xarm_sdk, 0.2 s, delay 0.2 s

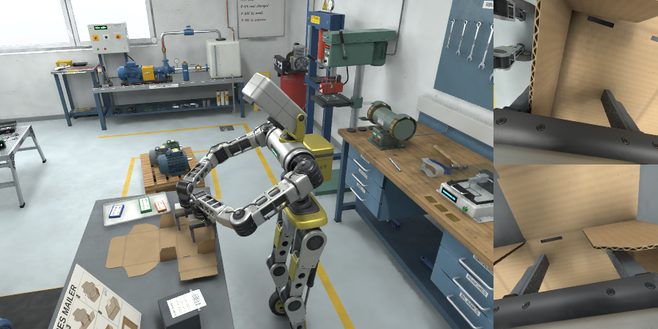R 500 -80 15, 0 0 -100, -100 -1 0, 90. L 445 23 16, -2 0 -100, 100 2 -2, 84. Base. Camera 517 1270 1007, -19 -87 -46, -97 23 -3
right.set_servo_cartesian([500.0, -79.7, 14.9, -179.9, 0.2, -89.5])
right.set_gripper_position(693)
left.set_servo_cartesian([444.6, 23.4, 15.9, -178.8, 0.1, 91.0])
left.set_gripper_position(651)
base.move(0.0, 0.0, 0.0)

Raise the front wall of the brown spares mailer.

right.set_servo_cartesian([514.4, -86.9, 74.7, -180.0, 0.1, -89.1])
right.set_gripper_position(697)
left.set_servo_cartesian([445.9, 23.8, 3.3, -178.1, 0.2, 90.8])
base.move(0.0, 0.1, 0.0)
